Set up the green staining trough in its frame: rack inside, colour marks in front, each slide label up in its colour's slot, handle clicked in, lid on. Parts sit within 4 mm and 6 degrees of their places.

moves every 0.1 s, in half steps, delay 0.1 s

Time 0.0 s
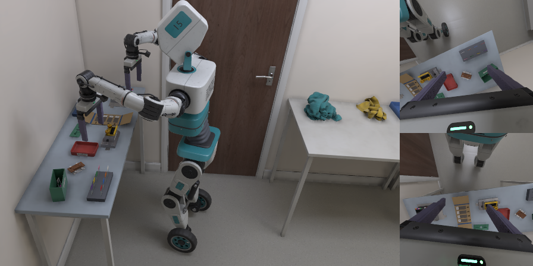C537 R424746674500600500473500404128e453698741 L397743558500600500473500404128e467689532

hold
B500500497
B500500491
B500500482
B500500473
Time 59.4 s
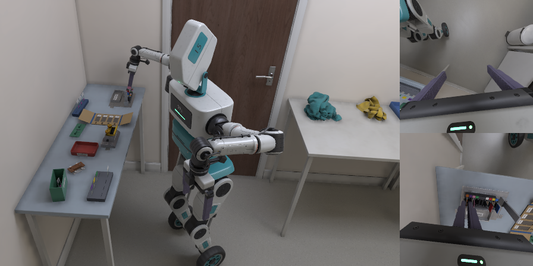C537 R400800767479598501498500400008e480734730 L516743458500600500553500415128e581690492

hold
R500480500500498500500
R499460496500496500500
R499450475500492500500
R498450449500486500511e516494501
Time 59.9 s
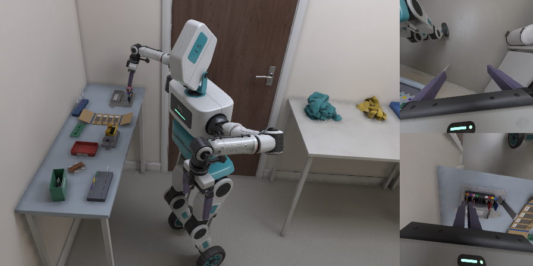C537 R400795766479598501499500400008e480732730 L516743458500600500553500415128e581690492

R499460423500482500500e523502500
R497474401500478500500
R496484391500478500500
R497492387498478499500
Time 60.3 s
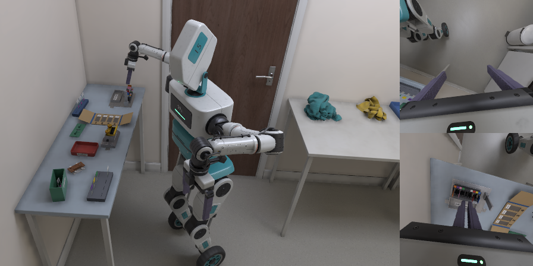C537 R400786750479598499513501401008e485732730 L516743458500600500553500415128e581690492

R498498385498476499500
R497500387499476498500
R497500387499478498500e487506501
R497502387496478499500
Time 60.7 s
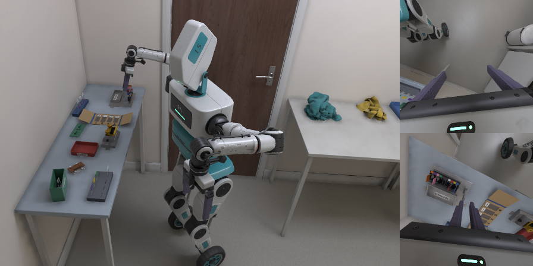C537 R399785725480598496530502405019e487731730 L516743458500600500553500415128e581690492

R497502387496478499500
R497500387498476499500
R499500387498476499500e459502499
R497500387498478499500
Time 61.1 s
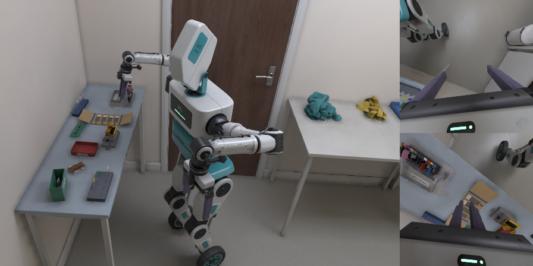C537 R398785700481598492546501411019e481731730 L516743458500600500553500415128e581690492

R496500389498478499500
R498502389498478499500
R497500387498478501500
R496498389498476499500
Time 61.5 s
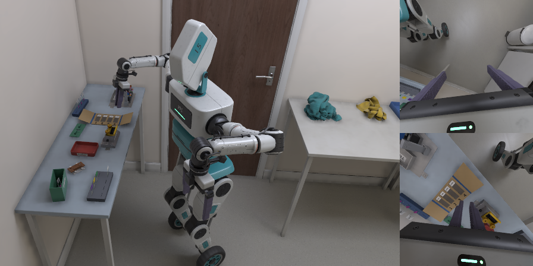C537 R398785675483598488560501420019e468730728 L516743458500600500553500415128e582689491

R498500389500476500500
R498500389500478500500
R496500389498478499500
R496500389498478499500
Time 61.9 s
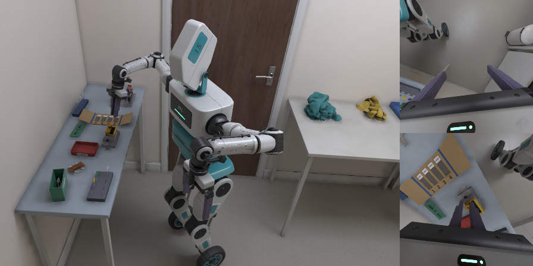C537 R398785650486598486574501432019e448727722 L516743458500600500553500415128e582689491

R498500389498478499500
R498500389498478499500
R498500389498478501500e423488422 Le500502500
R498498389498476501500
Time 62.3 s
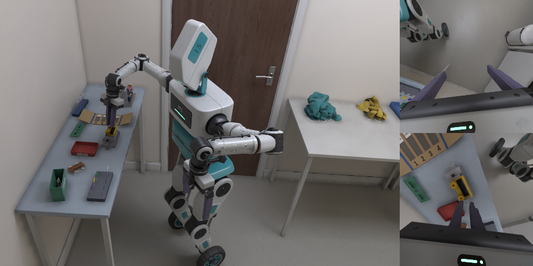C537 R397785625489598483584500446019e428726707 L516743458500600500553500415128e582689491

R496498389498476501500
R498500389500478500500
R498500389500478500500
R498500389498478499500
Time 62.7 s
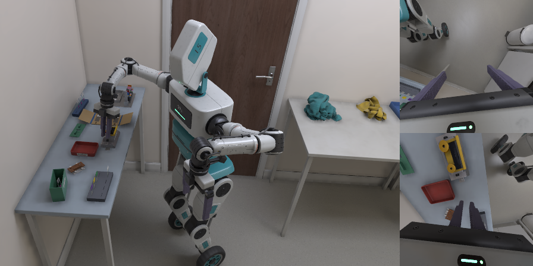C537 R397785600492598482592500462019e413724687 L516743458500600500553500415128e581690491

R498500389498478501500e470494402
R498500389498478501500e477494398
R496498389498478501500e485494398
R496502389498478501500
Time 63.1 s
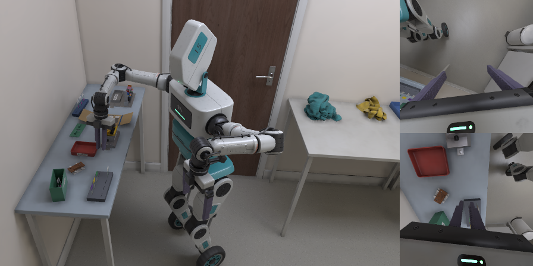C537 R397785575496598480598500478019e406723663 L516743458500600500553500415128e581689491

R498506389499478502500
R497512393499478502500
R497522401498484501500
R497530416498492501500
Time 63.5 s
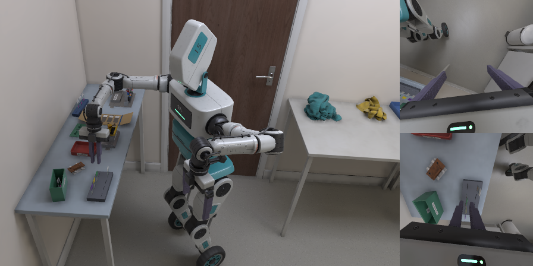C537 R397787551499598480600500495019e406724639 L516743458500600500553500415128e582690491

R496534447
R495532476
R496520493
hold
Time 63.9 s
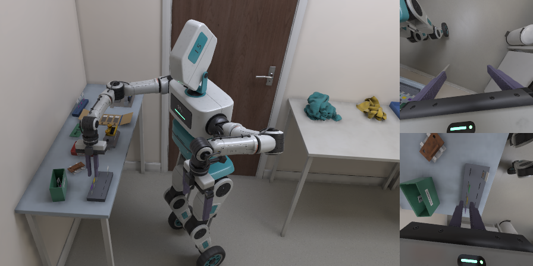C537 R396794538500598480600500499019e410728625 L516743458500600500553500415128e582690491

hold
hold
R498508501
R498516499
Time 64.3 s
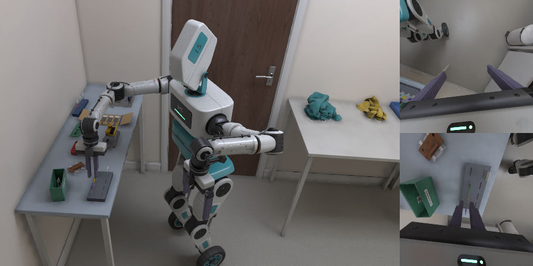C537 R396795537499598479600500499019e410728626 L516743458500600500553500415128e582690491

R498518499
R500516500e500498500
Re500494500
hold
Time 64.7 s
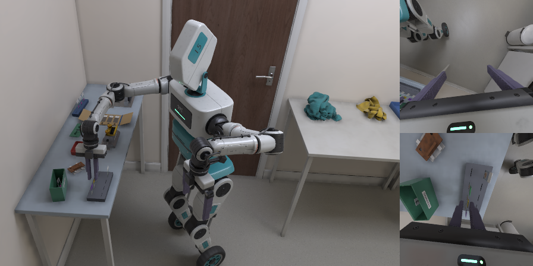C537 R396798537499598479600500499019e410729625 L516743458500600500553500415128e581690491

R500500500500500500481
R500502500
hold
hold
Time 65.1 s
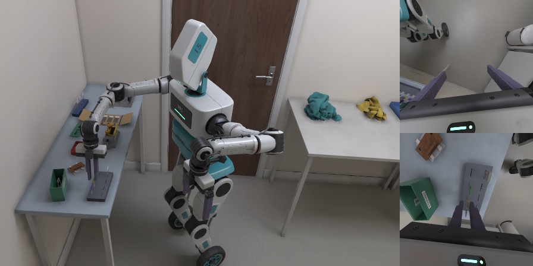C537 R396798537499598479600500499019e410729625 L516743458500600500553500415128e582690491

hold
hold
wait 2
R500482500
R500460500
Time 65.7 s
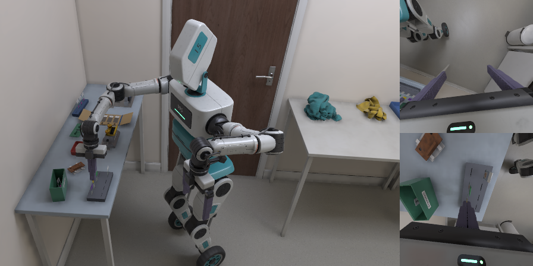C537 R396798537499598479600500499000e410729625 L516743458500600500553500415128e582690491

R500436500500508500500
R499420502500514500500
R499416504500516500500
R499422510501518498500
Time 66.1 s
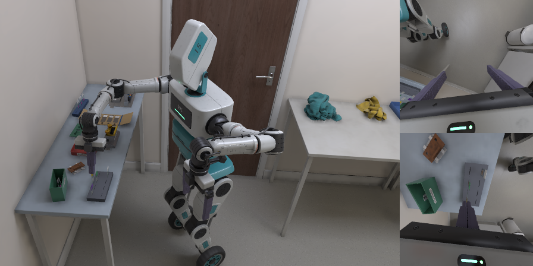C537 R396785538498598479600500493000e410723626 L516743458500600500553500415128e582689491

R500436535501518498500
R500452565500518500500e486470565
R499470589500520500500e483476587
R501482604501520498500
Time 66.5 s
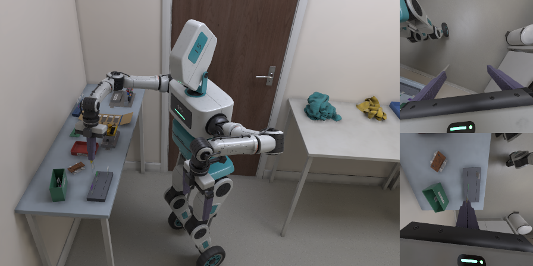C537 R396771545495598479598500480000e408715633 L516743458500600500553500415128e582690491

R502490609501522498500
R502496611502522499500
R504500611502522499500
R504502611502522499500
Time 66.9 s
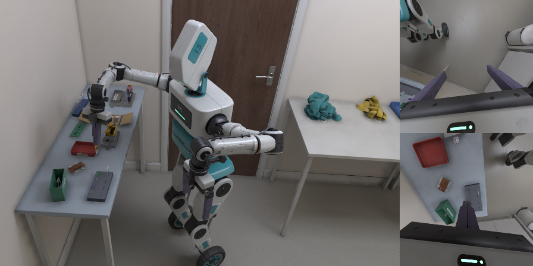C537 R396768569492598480593500463000e406715656 L516743458500600500553500415128e581690491

R501502613501522498500e523504602
R501502613501522498500e531504602
R504502611502522499500
R502502611502522499500
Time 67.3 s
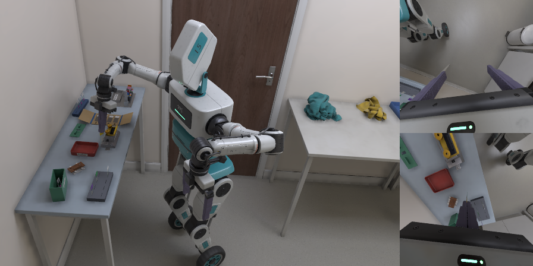C537 R396768594489598481585500448000e411716680 L516743458500600500553500415128e581690491

R502500611502522501500
R501500613500522500500
R501500613501524498500
R502502611502524499500
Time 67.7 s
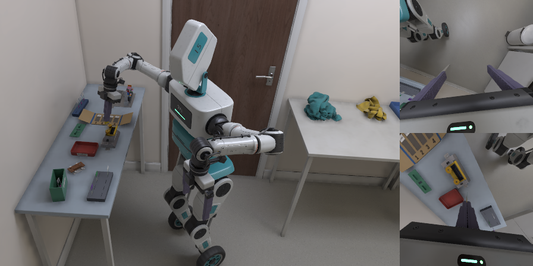C537 R397768619485598483575500434000e423720701 L516743458500600500553500415128e581690491

R502502611502522499500
R502500611502522499500
R504500611502522501500
R502500611502522501500e583528545
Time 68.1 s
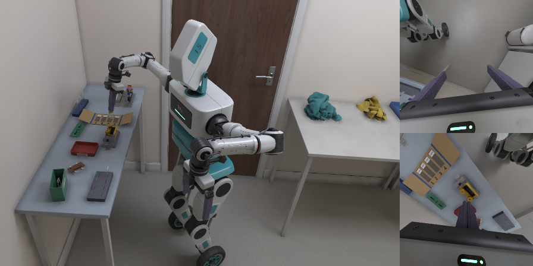C537 R397768644484598487562500422000e440726717 L516743458500600500553500415128e581690491

R502500611501522498500e579530537
R502500611501522498500e571528527
R502502611502522501500
R502502609502524501500
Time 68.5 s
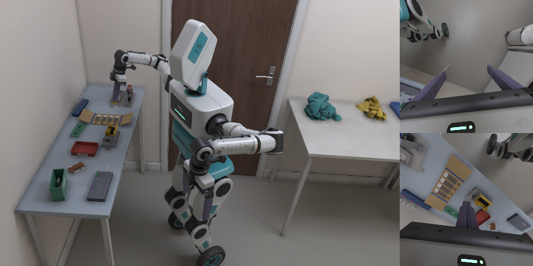C537 R398768669482598489548499412000e458732726 L516743458500600500553500415128e582690491

R504500611502524499500e568490515
R502500611502522501500e569480513
R502500611502522501500e556486508
R502500611500522500500e546482505
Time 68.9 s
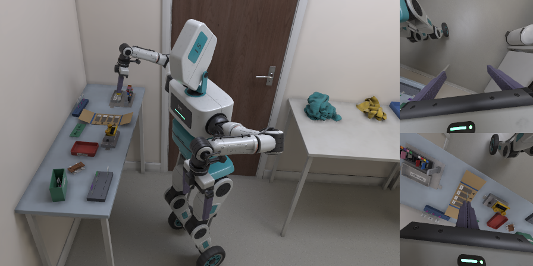C537 R398768693480598493532499405000e473732729 L516743458500600500553500415128e582690491

R502500611502522501500e539478503
R504498611502524501500e529490500
R502500611502524501500e521498500
R502506609502522501500
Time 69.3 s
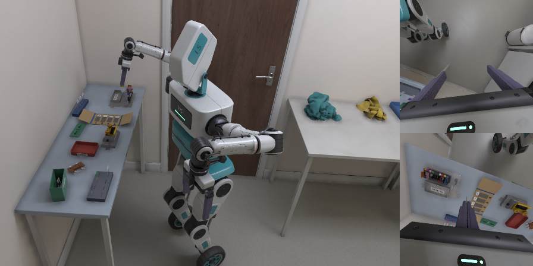C537 R399768718479598496515499401000e482729730 L516742458500600500553500415128e581690492

R502516601502520501500
R502528586502516501500
R500544558
R500558529502504501500
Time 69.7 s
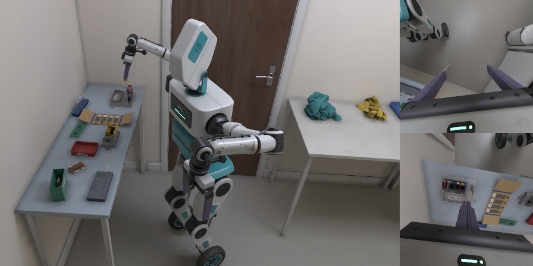C537 R399771740479598499500499400000e484728730 L516743458500600500553500415128e582689491

R499560510
R498554501e504520499
R498536499
R500518500
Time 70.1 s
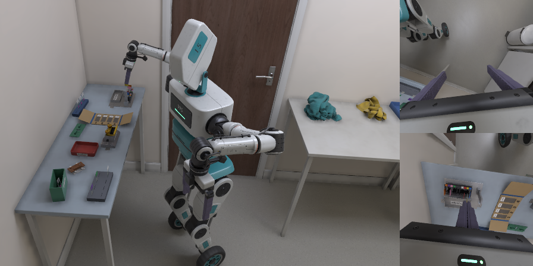C537 R399784744479598500498500400000e486732730 L516743458500600500553500415128e582690491

R501508498
hold
R500500500
hold
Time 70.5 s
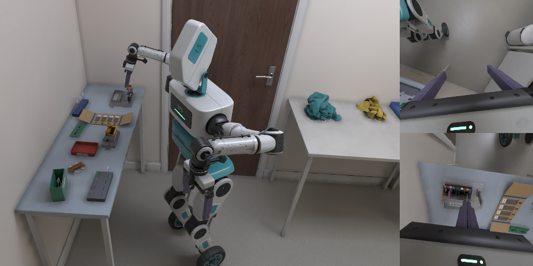C537 R399787744479598501498500400000e486733730 L516743458500600500553500415128e582690491

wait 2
R502506501
R502516501502500501500
R502526501
R500534500
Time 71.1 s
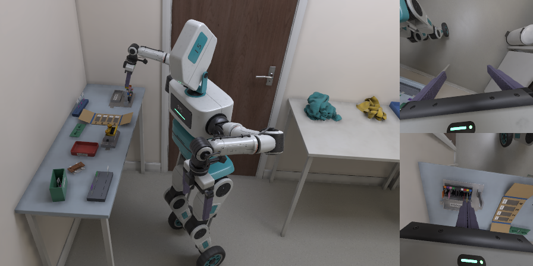C537 R400788745479598501498501400000e487733730 L516743458500600500553500415128e582690491

R500536500
R500532500500500500510
R500518500500500500509
hold
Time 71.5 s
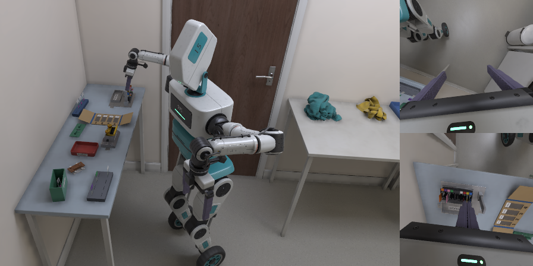C537 R400795745478598501498501400000e488734729 L516743458500600500553500415128e582690491

hold
R500500500
hold
hold
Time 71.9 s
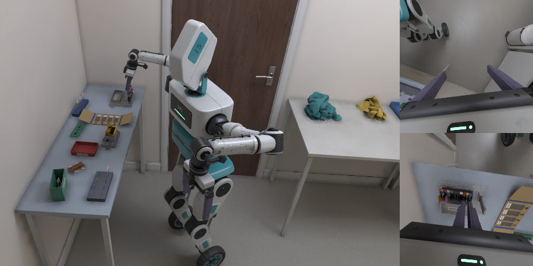C537 R400797745478598501498501400008e488734729 L516743458500600500553500415128e582690491

hold
R500478500500496500500
R499458496500494500511
R501450484500490500500
R502452465500484500500
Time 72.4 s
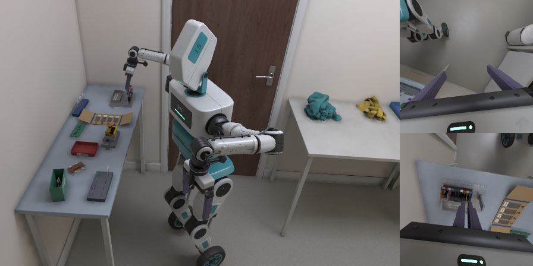C537 R400791744478598501501501400008e488733729 L516743458500600500553500415128e582690491

R502470440500480500500e500500500
R503490416500478500500e504506499
R502498399500476500500e504504499
R504500393501474498500e494504500
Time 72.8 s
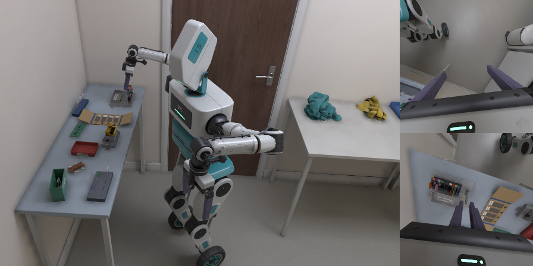C537 R400785729478598498517502401019e489733729 L516743458500600500553500415128e582690491

R504500391498472499500
R505500389498472499500
R503500388498472499500
R503500388498472499500e463502500
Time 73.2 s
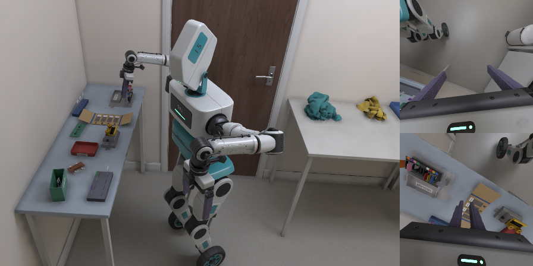C537 R401785704479598494537502407019e486732730 L516743458500600500553500415128e581690491

R505500389498472499500
R504500391498474499500
R504502391499474498500
R503500388498472499500e424494489
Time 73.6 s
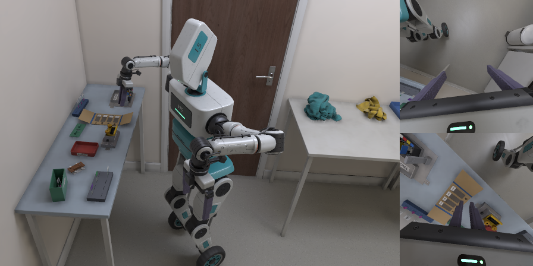C537 R402785679482598490556501417019e477731729 L516743458500600500553500415128e582689491

R505498389498472499500e421498486
R505498389498472499500
R504500391498472499500
R504500391498474499500
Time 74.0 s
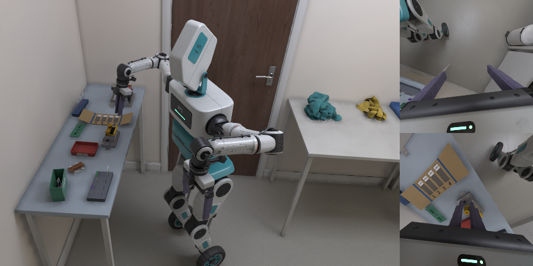C537 R403785654485598486572501431019e458729726 L516743458500600500553500415128e581690491

R504500391498474499500
R505500389498472499500
R505500389500472500500
R504498391500474500500
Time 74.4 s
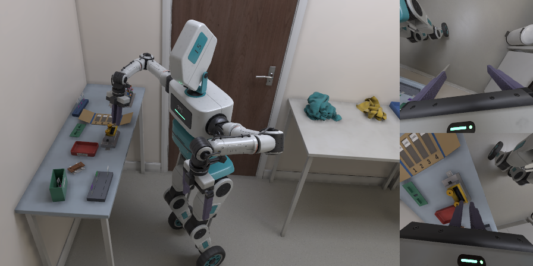C537 R404785630489598483585500448019e437726715 L516743458500600500553500415128e581690492

R504498391498474501500e424486418
R504500391498472501500e432482416
R504500391498472499500
R506500391498472499500
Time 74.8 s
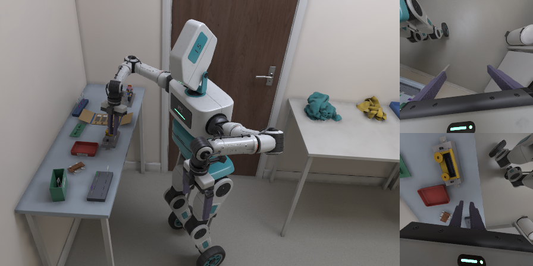C537 R405785605493598481594501467019e418723696 L516743458500600500553500415128e581690491

R506500391498472499500
R506502391498474499500
R504506391498474501500
R504512393498474501500e481498399
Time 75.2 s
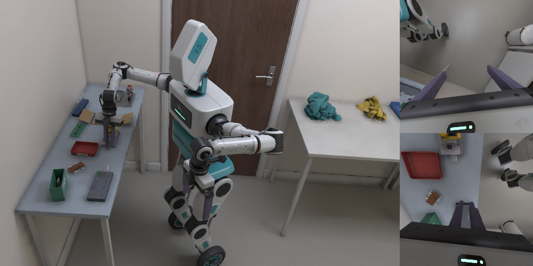C537 R407785581498598480599499487019e408723673 L516743458500600500553500415128e581690491

R505522404499482502500
R502532420499492502500
R500536448498496499500
R498530477
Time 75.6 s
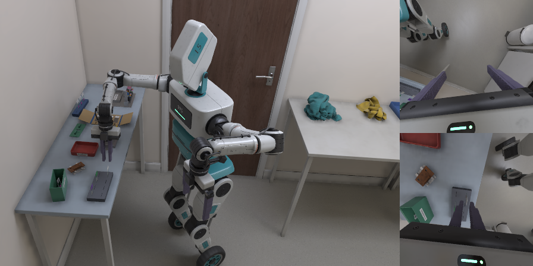C537 R408791561500598480600500499019e405724651 L516743458500600500553500415128e581690491

R500518494
hold
hold
R498500501
hold
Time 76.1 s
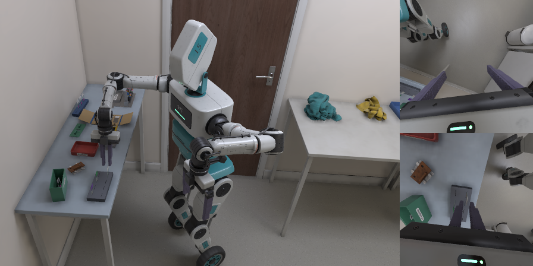C537 R408794559500598479600500499019e405726648 L516743458500600500553500415128e581690491

hold
R500508500
R498516501
R498520501
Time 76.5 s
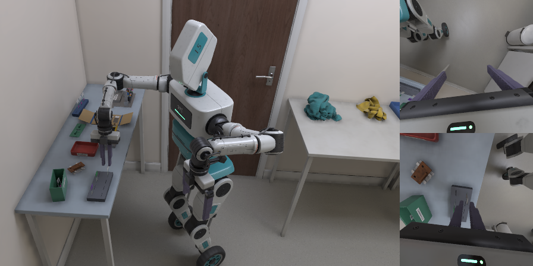C537 R408795559500598479600500499019e405727649 L516743458500600500553500415128e581690491

R500516500
R500510500
hold
R500500500
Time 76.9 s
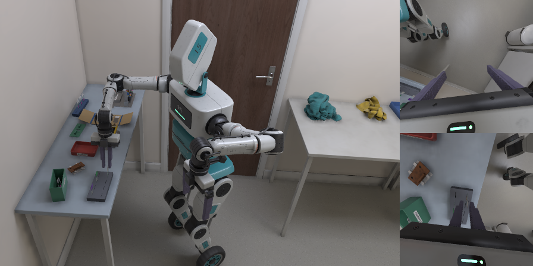C537 R407798560500598479600500499019e405728649 L516743458500600500553500415128e581690491

R500498500500500500481
hold
R500500500
hold
hold
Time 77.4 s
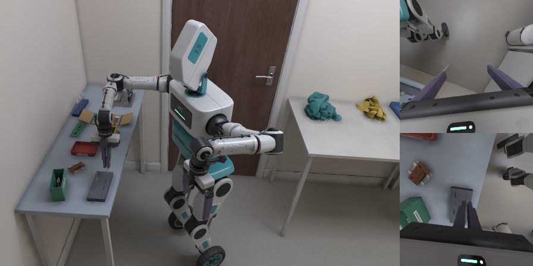C537 R407798560500598479600500499000e405728649 L516743458500600500553500415128e581690491

hold
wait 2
R500484500
R500462500500502500500
R500438500500508500500e501468498
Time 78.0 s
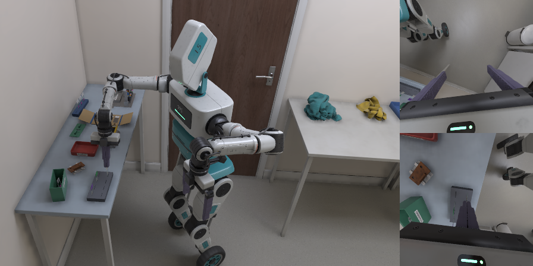C537 R407796560500598479600500499000e405728649 L516743458500600500553500415128e581690491

R500424500500514500500e502454501
R499416502500518500500e503456497
R499420510502520501500e504462501
R497436532500520500500e504468524
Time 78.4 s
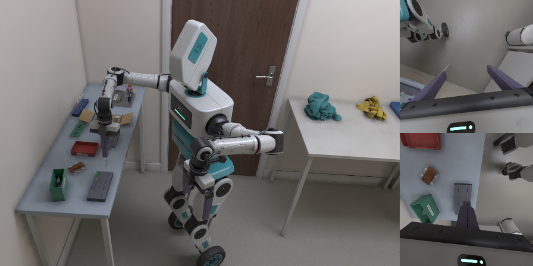C537 R407781560498598479599500490000e405720649 L516743458500600500553500415128e581690491

R498452558500518500500
R497468584500520500500
R496480601500524500500
R496488607501524498500
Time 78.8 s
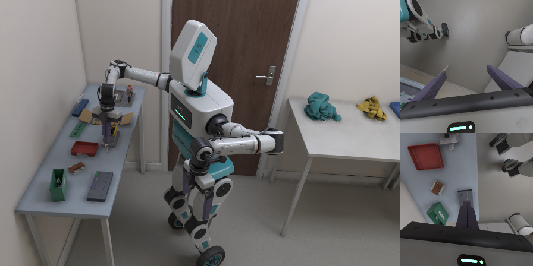C537 R406769575494598480596500472000e406714660 L516743458500600500553500415128e581690491

R496494607502524499500
R494498609502524501500
R496500609502524501500e541510597
R496502609502524499500e549512597
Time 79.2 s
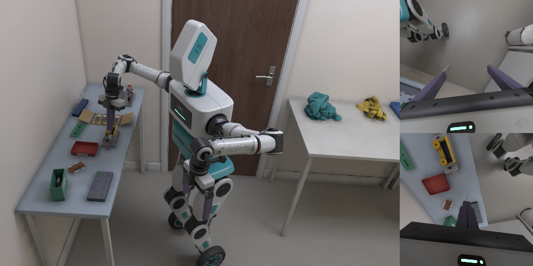C537 R405768599489598481589501454000e412717682 L516743458500600500553500415128e581690491

R496502609501524498500e557520591
R496502609502524499500e564522589
R496502609502524499500
R496500609502524499500
